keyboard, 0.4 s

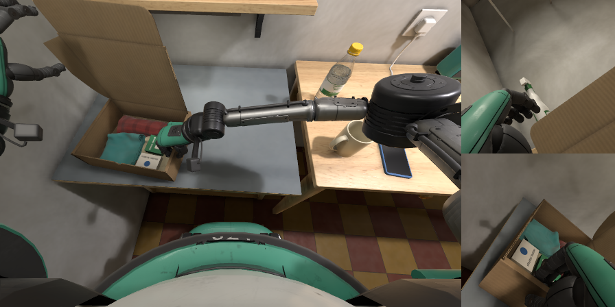R -174 480 244, -17 98 2, -97 -17 16, 4, tips 16 33 124, 22 52 125, 5 53 125, -12 52 122, -27 54 109. L -367 206 352, 15 35 93, -6 94 -34, 80, tips 15 1 124, 22 -94 125, 4 -95 125, -13 -95 122, -27 -94 107. Base. Head 0 55. Camera 545, 0 89 46, 100 0 0

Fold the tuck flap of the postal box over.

R> d1 f3 x4 L> d1 w1 x1
